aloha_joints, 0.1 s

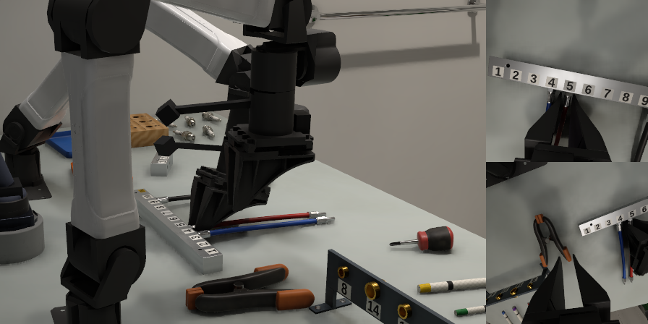R joints 19 -1 106 76 90 23, 266 -210 919, -2 0 -100, 8 100 0, 21. L joints 47 43 75 68 73 51, 269 -44 817, -28 -13 -95, -9 99 -11, 19. Camera -97 -1124 1278, 36 88 -30, 93 -37 2
[0.819, 0.745, 1.303, 1.193, 1.273, 0.883, 0.26, 0.328, -0.012, 1.847, 1.323, 1.564, 0.406, 0.28]

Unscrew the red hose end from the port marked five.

[0.750, 0.566, 1.633, 0.835, 1.104, 0.824, 0.26, 0.328, -0.012, 1.847, 1.323, 1.564, 0.406, 0.28]
